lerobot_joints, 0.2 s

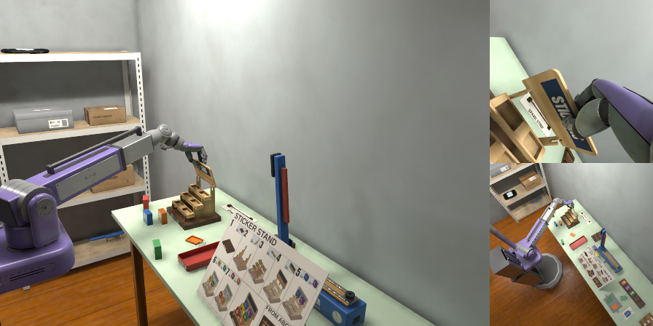R joints -24 98 143 -41 -61 20, 767 186 239, 21 -44 -88, 98 9 19, 1, tips 15 40 122, 21 57 122, 4 54 123, -12 51 119, -28 52 107. Torso joints 616. Base. Camera -38 -1244 797, 56 76 -31, 81 -59 1
{"j1.pos": -23.7, "j2.pos": 97.8, "j3.pos": 143.1, "j4.pos": -41.0, "j5.pos": -60.5, "j6.pos": 20.2, "grip.pos": 1, "thumb_x.pos": 15.3, "thumb_y.pos": 39.7, "thumb_z.pos": 122.3, "index_x.pos": 21.3, "index_y.pos": 56.7, "index_z.pos": 121.6, "middle_x.pos": 3.8, "middle_y.pos": 53.9, "middle_z.pos": 122.9, "ring_x.pos": -12.1, "ring_y.pos": 51.4, "ring_z.pos": 118.7, "little_x.pos": -28.0, "little_y.pos": 52.0, "little_z.pos": 106.6, "t1.pos": 616.2, "forward.pos": 0.0, "left.pos": 0.0, "turn_left.pos": 0.0}

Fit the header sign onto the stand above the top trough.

{"j1.pos": -23.7, "j2.pos": 97.7, "j3.pos": 142.8, "j4.pos": -41.0, "j5.pos": -60.5, "j6.pos": 20.3, "grip.pos": 0, "thumb_x.pos": 15.0, "thumb_y.pos": 59.1, "thumb_z.pos": 113.3, "index_x.pos": 20.4, "index_y.pos": 47.7, "index_z.pos": 118.7, "middle_x.pos": 4.8, "middle_y.pos": 46.8, "middle_z.pos": 119.7, "ring_x.pos": -12.4, "ring_y.pos": 49.3, "ring_z.pos": 118.1, "little_x.pos": -27.9, "little_y.pos": 52.8, "little_z.pos": 106.8, "t1.pos": 616.2, "forward.pos": 0.0, "left.pos": 0.1, "turn_left.pos": 0.0}
